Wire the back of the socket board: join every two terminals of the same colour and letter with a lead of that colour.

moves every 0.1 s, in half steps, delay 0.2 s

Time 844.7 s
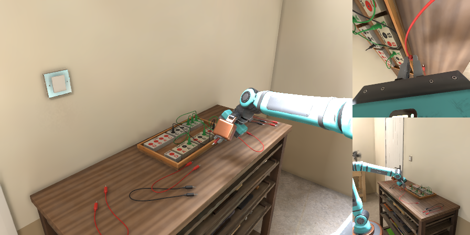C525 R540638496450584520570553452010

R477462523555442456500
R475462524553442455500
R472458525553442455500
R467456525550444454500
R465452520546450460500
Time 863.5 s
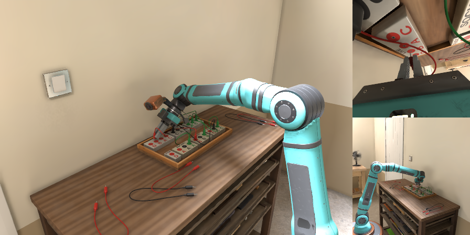C525 R474646515442573463553500415010

R502504499
R502512499
R501516497
R501514497
hold
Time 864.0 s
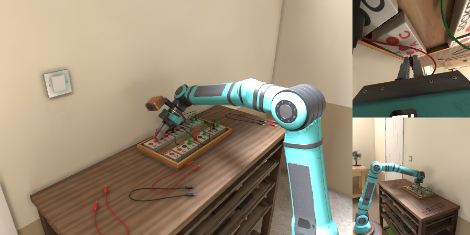C525 R474647515442573463553500416010

hold
hold
R502498499500500500500
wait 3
R501498497500500500510
R501498497500500500505
hold
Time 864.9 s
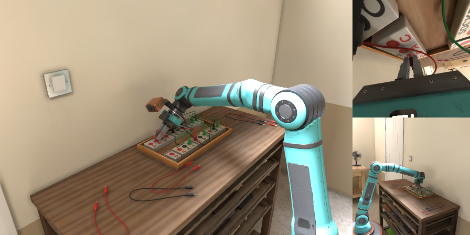C525 R474648515442573463554500416020

hold
R502496499
R499494498
R499492498
hold
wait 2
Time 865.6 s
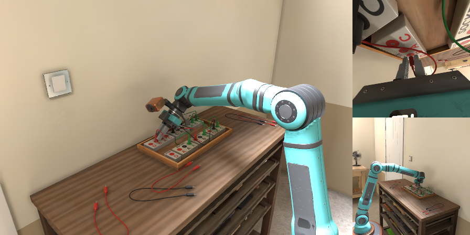C525 R474647515442573463554500416015

R500496500500500500484
hold
hold
hold
hold
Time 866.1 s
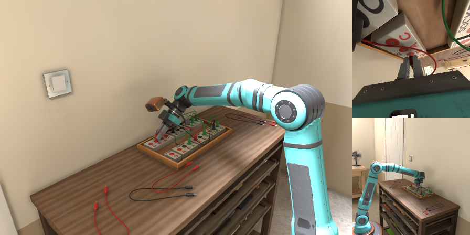C525 R474647515442573463554499416010

hold
R502498499501500502500
R502504499
R502510499
R502514499
R502516499
R500510500
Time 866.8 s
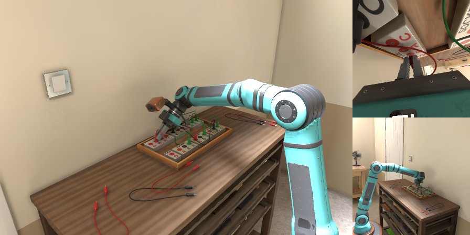C525 R474648515441572463554500416010

R500502500
R500498500
R500496500
hold
R502496499
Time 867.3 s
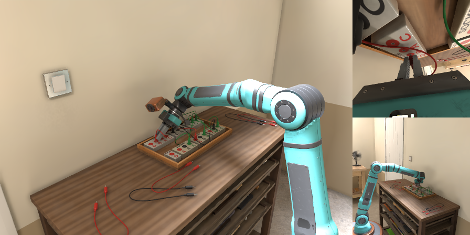C525 R474648515442572462554499416010

hold
hold
R502500499
R502504499503500501500
R502512499
R502520499
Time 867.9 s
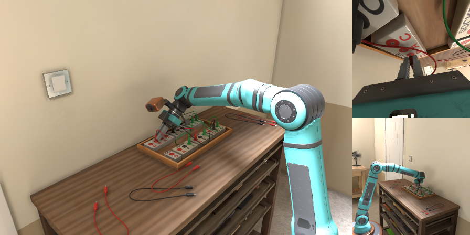C525 R474648515442572463554500416010

R502522499
R502522499
R502514499
R502508499
R502504499
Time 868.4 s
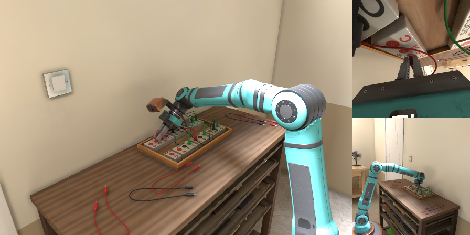C525 R474648515440571463554501416010

R502502499
hold
hold
R502496499500500500500
hold
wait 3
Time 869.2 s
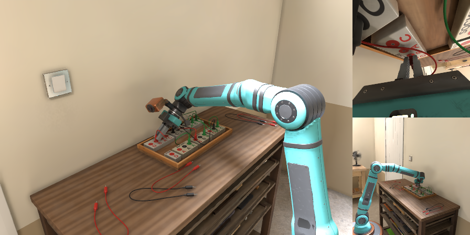C525 R474648515442572463554500416010

hold
hold
hold
R502496499500500500510
R502496499500500500505
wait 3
R502492499
R502486499
hold
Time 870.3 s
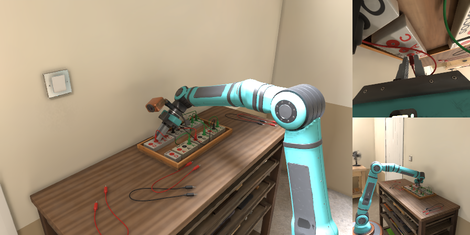C525 R474648515442572463554500416015

hold
hold
R502496499502502499484
hold
hold
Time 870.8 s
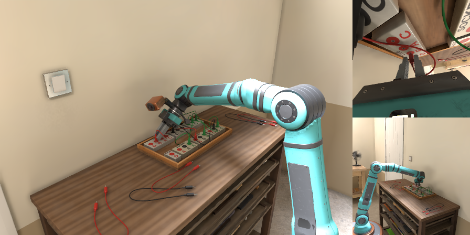C525 R474646515442572463554500416015

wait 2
R501498497
R502502499498500501500
R502510499
R502518499
R501524497
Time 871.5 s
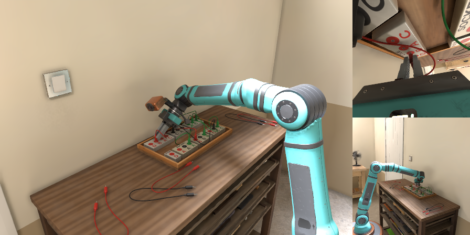C525 R474646515441572464553501415010

R499526498
R499512498
R499504498
R499500498
R499496498
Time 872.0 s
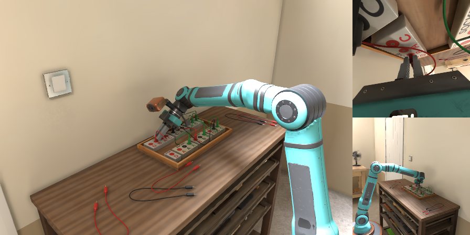C525 R474648515441571463553500415010

hold
hold
R501496497
hold
hold
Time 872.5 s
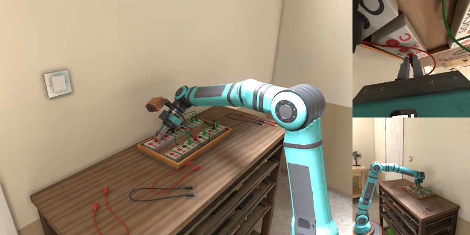C525 R474647515442572463553500415010

hold
R502496499498500501513
hold
R502498499
hold
R502496499
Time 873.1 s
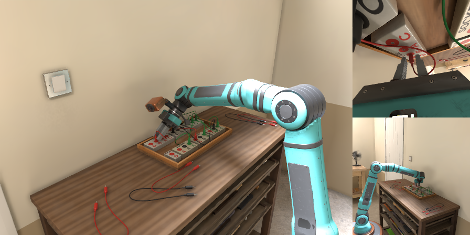C525 R474647515441572463553500415023

R511480504503500503500
R520460511508502503500
R539424516515504500500
R557396515522506495500
R573386483531502480500
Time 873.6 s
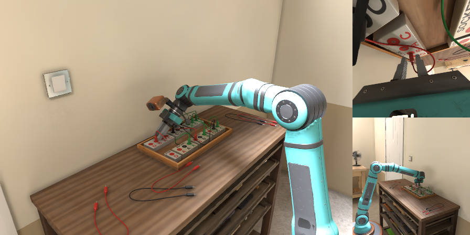C525 R477642517440573466552503415023

R584396444538498462500
R588422407543494444500
R587446390547494434500
R585472384549496428500
R582488383554496429500
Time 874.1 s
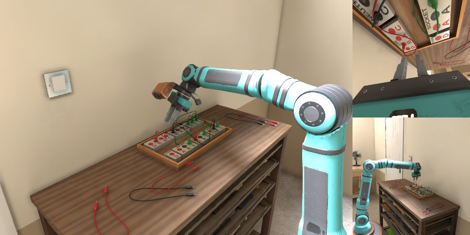C525 R493623506464592488556511418023

R582510383557494430500
R579532385555490430500
R570564395550488435500
R559592409540486441500
R545604428525486452500
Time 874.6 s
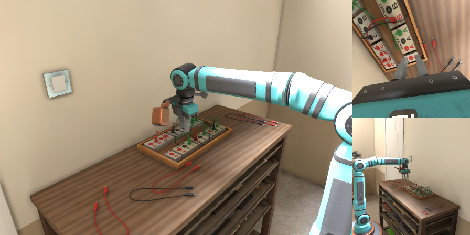C525 R510627482513596526566512426023

R531600447511490465500
R521578467500494476500
R512556482496498486500
R506530493
R503512497
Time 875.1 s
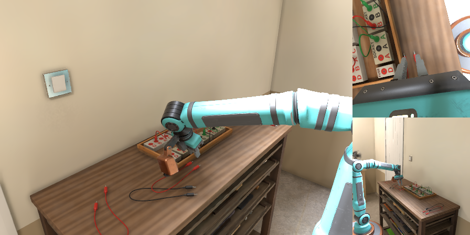C525 R516645472533586538573502431023

hold
hold
hold
R502512499499500498500
R502528499
R502544499
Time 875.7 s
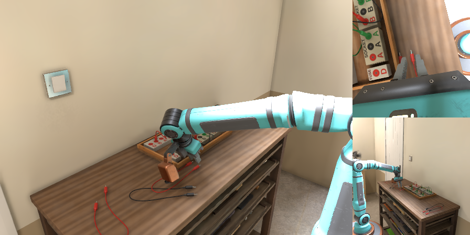C525 R516648471535586537573500431023

R502548499
R503540501
R504528500498500501500
R504514498
hold
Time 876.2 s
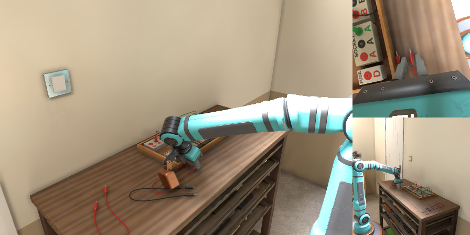C525 R516657471536586537573499431023

hold
R502498499
hold
hold
R502498499500500500477
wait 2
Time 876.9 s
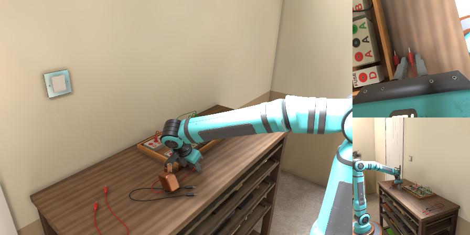C525 R517658471535586536573499431013

hold
R503484501502500504500
R501464502503500507500
R499424503507502517500
R496382506512502523500
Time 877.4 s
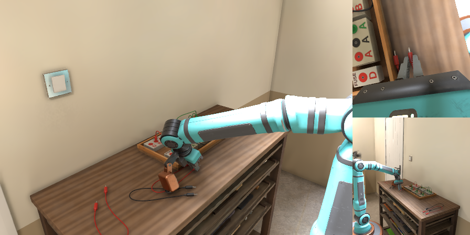C525 R517657471535586537573500431010

R495348509515502530500
R493328514517502534500
R491322515517502534500
R490322517517502534500
R490322517513502534500
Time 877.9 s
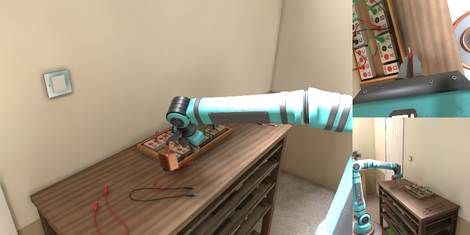C525 R515626473517588545569522431010

R490322517507502536500
R491320515499502538500
R491320515492500541500
R491322515486496543500
R491322515483492547500
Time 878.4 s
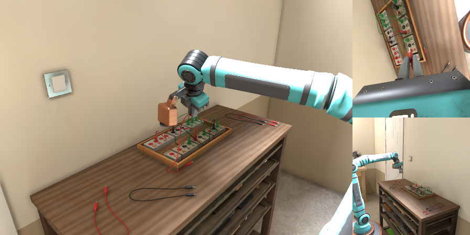C525 R513593476497588548561540431010

R494320511482488549500
R495318509483484551500
R493318505484478553500
R486318502486472554500
R461332495487464551500
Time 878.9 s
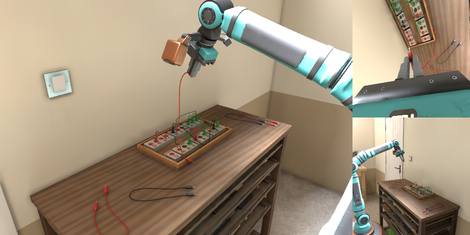C525 R511551479460585533550550429010

R421360484486454548500
R379406477482444543500
R342450468476436539500
R327480464474436535500
R321494460472436532500
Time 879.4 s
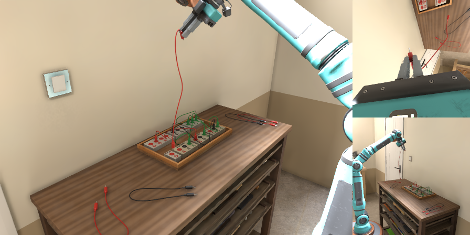C525 R497526476430571508552559438010

R325508463473442529500
R333524468474448525500
R365560485471460515500
R415604504469474503500
R468638531467488490500
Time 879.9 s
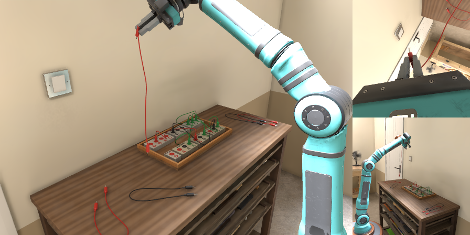C525 R461526469423553464564560452010

R512654552469502483500
R537652569473510479500
R551648582477514477500
R559642590480516478500
R563638595480518478500
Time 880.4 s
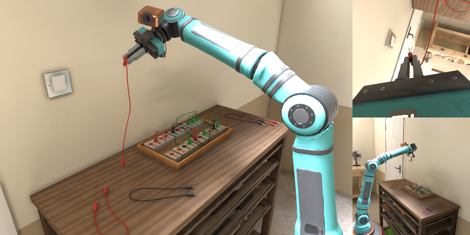C525 R458558479428548450569541441010

R566632598480520480500
R567628599481520482500
R569626603482520484500
R567626604480518485500
R567626604480518485500
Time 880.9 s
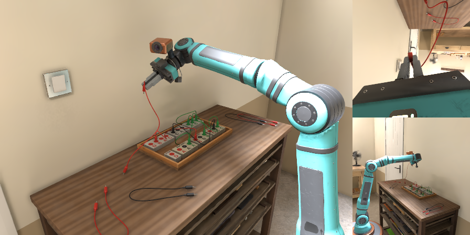C525 R469584498428550452565524428010

R565626600480518485500
R562618593481518486500
R554606579484514489500
R542584560487510490500
R528560540491506493500
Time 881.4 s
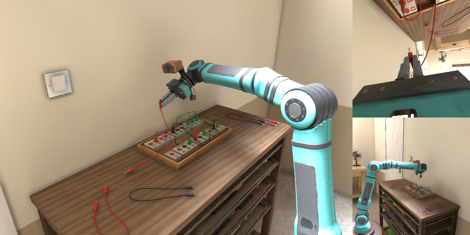C525 R484613521427551454556505417010

R515536520494504496500
R508518508
hold
hold
hold
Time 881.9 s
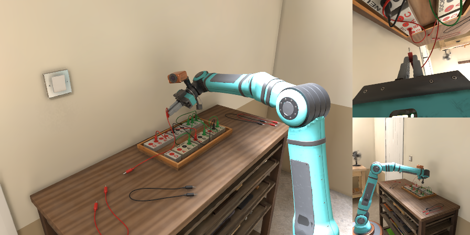C525 R488622527427550453554499416010

hold
hold
hold
R500496496
hold
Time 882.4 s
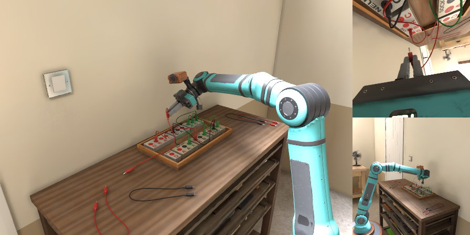C525 R488622527427551453554500416010

hold
hold
hold
hold
hold
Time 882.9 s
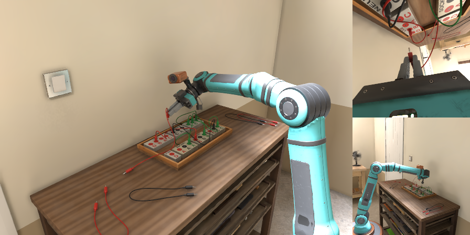C525 R488622527427551453554500416010

hold
hold
hold
hold
hold
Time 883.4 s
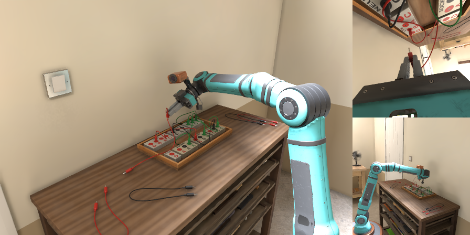C525 R488622527427551453554500416010

hold
hold
hold
R486506493
R472518486
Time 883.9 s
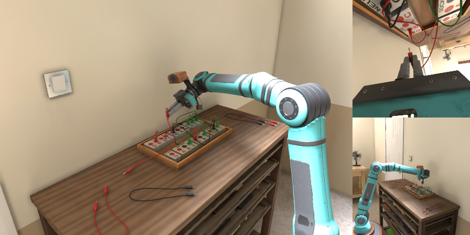C525 R488622527427551453554500416010

R457542477
R454562474
R465582480
R482588488502502499500
R497576497
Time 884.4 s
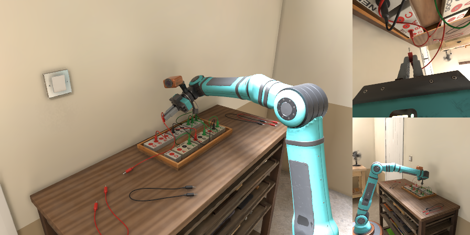C525 R480631523427550453554500416010

R501552497
R501528493
R500512489
R500502489
R499498494
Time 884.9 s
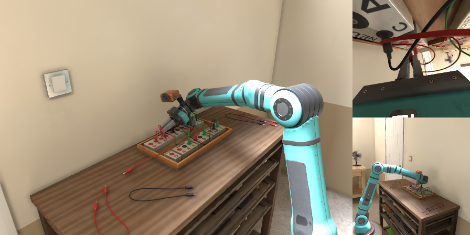C525 R479643522427551454553500415010

R500502496
R499508498
R501516497
R502520499
R502524499
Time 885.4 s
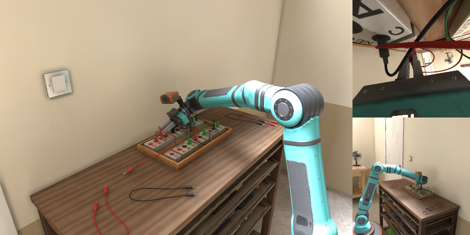C525 R479644521427551454553500415010

R500526500
R500524500
hold
R499510498
R499502498
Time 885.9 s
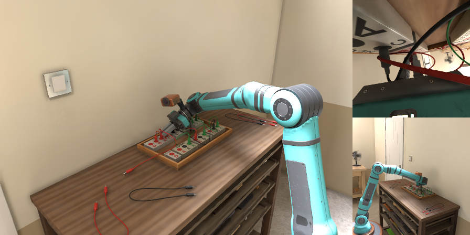C525 R479647521427550454553500415010

R499498498
R499496498
hold
hold
hold
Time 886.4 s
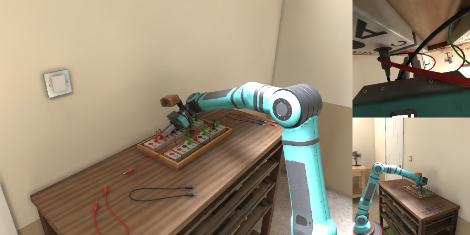C525 R479647521427551454553499415010

hold
hold
hold
hold
hold
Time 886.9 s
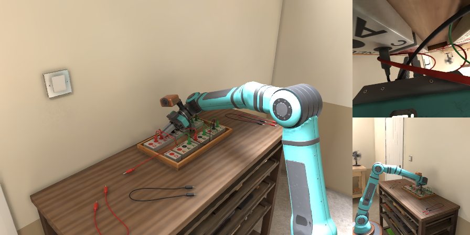C525 R479647521428551454553499415010

hold
hold
hold
hold
hold
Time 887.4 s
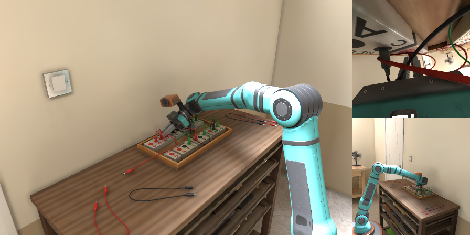C525 R479647521428552454553500415010

hold
R502496499499500503510
R502496499499500503507
hold
R511488504500500500500
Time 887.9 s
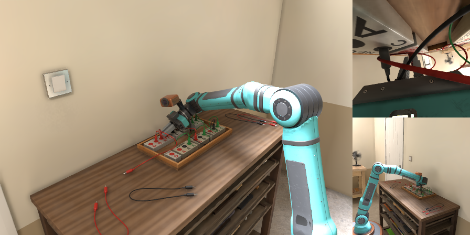C525 R479647521427551454553500415020

R525474513
R552446530506500493500
R579420546511500484500
R598396555518500470500
R606386558525500458500
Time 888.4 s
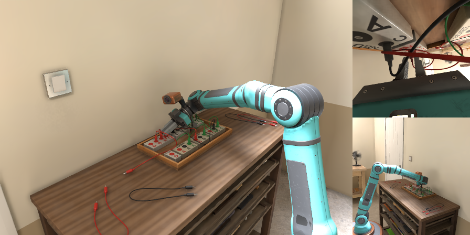C525 R486640526429554455553500415017

R606380558528500455500
R604376559527500458500
R593384558520500470500
R580398553512500482500
R559424540
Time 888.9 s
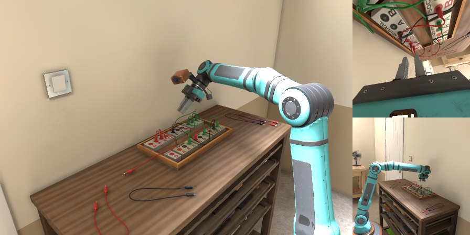C525 R506618537446577466553500415017

R541446528
R522468515
hold
R502494499
hold
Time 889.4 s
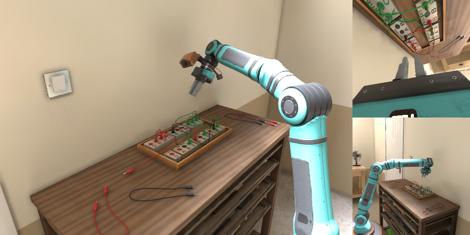C525 R516604545450581469553500415017

hold
R489502481499496498507
R474510461497494499500
R448522425494488496500
R428532396492484497500
R413538374492484497500
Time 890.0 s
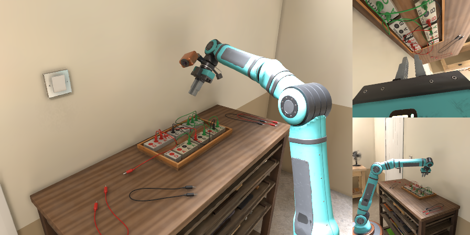C525 R513606540452581466556498417024

R408540368494492502500
R404540370502512510500
R404536370508532518500
R402534370511550526500
R403534372510558533500
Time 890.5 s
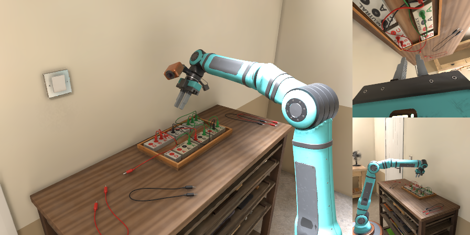C525 R493615513450579465556499417024

R401536377507556532500
R400540380504546529500
R399546383499524518500
R397556383497504508500
R398570392493488499500
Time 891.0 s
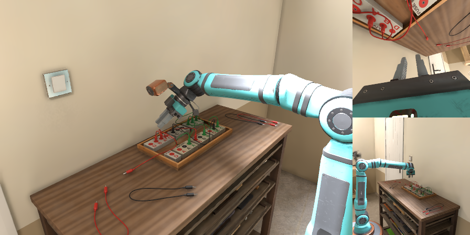C525 R474622490428569489525510404024

R403582403491482493500
R419588424489482490500
R438586444491486489500
R463570466492492491500
R483550481495496493500
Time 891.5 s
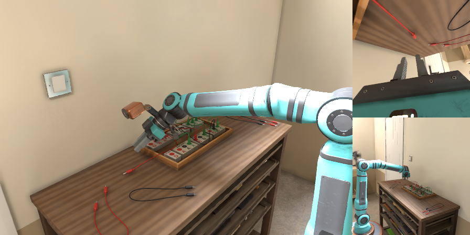C525 R452641468433571479533503406024

R497526493497498497500
hold
hold
hold
hold
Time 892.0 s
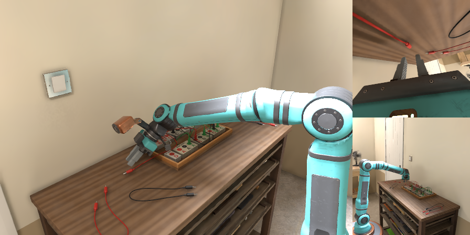C525 R450647466435572476535500406024

hold
R503496501
R503498503
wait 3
R504510498502500495503
R504524500505500487500
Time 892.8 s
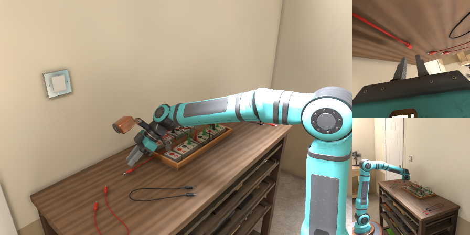C525 R450648466435572476535500406024

R504538500507498482500
R504542500508498479500
R506536498507498482500
R506524498505500487500
R504512500503500492500
